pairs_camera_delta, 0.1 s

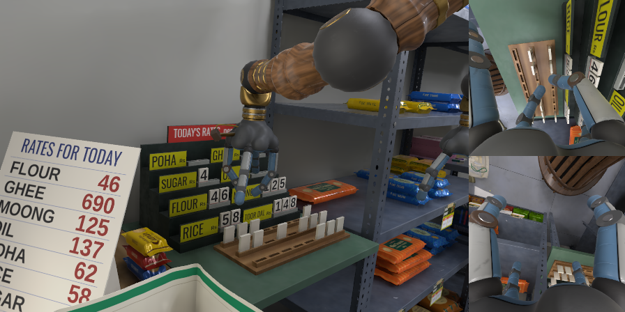R 586 101 968, -6 98 20, -98 -2 -20, 195, tips 0 -110 179, 109 0 179, 0 109 179, -109 0 179. L 35 85 957, -7 98 20, -98 -10 16, 16, tips 0 18 179, 144 0 159, 0 -18 179, -146 0 157. Base. Camera 436, 7 -98 -20

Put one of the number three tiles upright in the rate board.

R: position x=+0 y=+0 z=+0 | L: position x=+12 y=+18 z=-9 rotation rx=-1.3 ry=+19.7 rz=+3.5 grip=-1 thumb thumb_x=+0 thumb_y=+0 thumb_z=-1 index index_x=+2 index_y=+0 index_z=-2 middle middle_x=+0 middle_y=+0 middle_z=+0 ring ring_x=+1 ring_y=+0 ring_z=+1 | base forward=+0 left=+0 turn_left=+0.0
